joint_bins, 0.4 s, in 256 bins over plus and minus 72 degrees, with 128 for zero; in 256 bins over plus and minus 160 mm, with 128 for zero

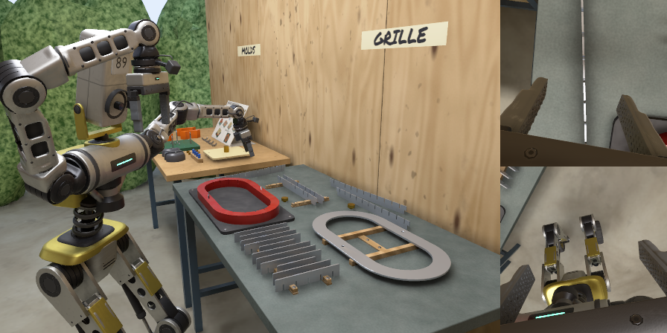R joints 160 28 -115 88 -31 107 -125, 315 -132 424, 0 0 -100, 0 -100 0, 110. L joints 34 109 -53 58 -67 66 -12, 237 777 133, 19 23 -95, 58 -81 -7, 74. Torso joints 346. Base. Camera 861 -954 569, -33 91 -27, 94 33 -4

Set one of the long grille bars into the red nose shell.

128 128 128 128 128 128 128 255 129 124 113 131 134 114 144 49 128 128 128 128
